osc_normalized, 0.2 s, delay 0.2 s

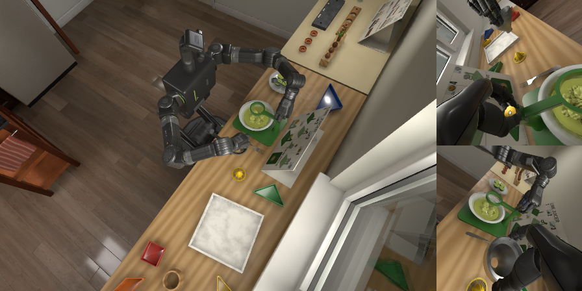R 493 -206 261, 0 0 -100, 15 99 0, 85, tips 15 -4 125, 23 96 126, 6 97 126, -10 43 56, -22 42 51. L 558 93 182, 0 0 -100, -17 99 0, 14, tips 24 -33 124, 25 -60 124, 5 -63 125, -10 -43 56, -22 -42 51. Base. Camera 772 -598 1387, -29 27 -92, 80 59 -8

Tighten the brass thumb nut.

[-0.042, 0.303, 0.058, 0.001, 0.002, 0.185, -0.46, 0.000, 0.000, 0.000, 0.000, 0.000, 0.000, 0.000, 0.000, 0.000, 0.000, 0.000, 0.000, 0.000, 0.000, 0.000, -0.003, 0.020, 0.138, 0.001, 0.002, 0.008, 0.64, 0.002, 0.013, 0.001, 0.003, -0.009, 0.001, 0.000, -0.007, 0.000, 0.001, 0.006, 0.001, 0.000, 0.000, 0.000, 0.000, 0.000, 0.000]
